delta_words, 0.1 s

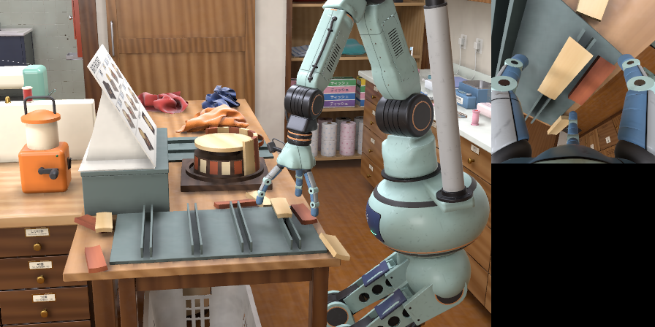R 113 578 1532, -11 99 -2, 97 11 21, 142, tips 0 -80 146, 69 40 147, -69 39 147. Base. Camera 633, 0 30 95, 100 0 0

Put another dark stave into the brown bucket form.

R down 5 tipaway 0 close 1t500500500i500500500m500500500 B500500500
